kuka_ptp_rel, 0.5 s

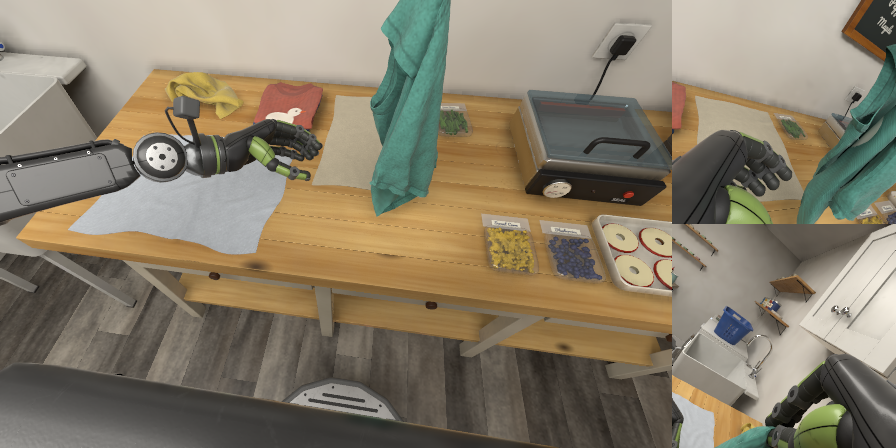R joints 83 32 -45 76 118 -68 -38, 553 -53 1292, 10 61 -79, 13 78 62, 0, tips 15 41 125, 23 52 126, 8 52 126, -12 47 121, -28 49 109. L joints 68 67 -86 113 116 -9 31, 483 112 1039, -7 -91 -41, -100 7 0, 50, tips 15 -14 124, 22 -80 126, 4 -79 125, -12 -80 122, -27 -82 110. Torso joints 470. Base. Head 8 56. Camera 106 10 1427, 55 8 -83, 14 -99 0

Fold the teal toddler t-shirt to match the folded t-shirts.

R: PTP_REL {A1 -0.11, A2 0.20, A3 0.12, A4 0.11, A5 0.08, A6 -0.11, A7 -0.05}
L: PTP_REL {A1 0.43, A2 -0.10, A3 -0.44, A4 0.03, A5 -0.31, A6 0.15, A7 0.44}
L: GRIP(50.1)
